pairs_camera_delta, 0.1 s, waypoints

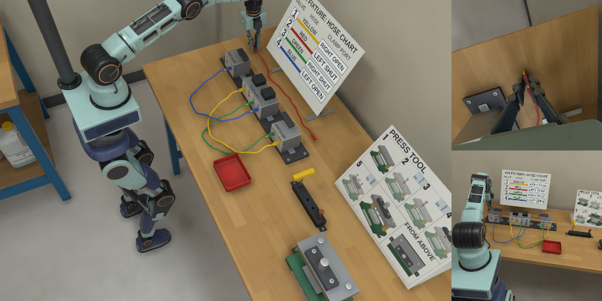R 129 -477 1922, 7 56 83, 92 -35 16, 13. Camera 1319, 1 -58 -81

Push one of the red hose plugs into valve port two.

position x=-5 y=-10 z=-15 rotation rx=+0.0 ry=+0.1 rz=+0.2 grip=-13
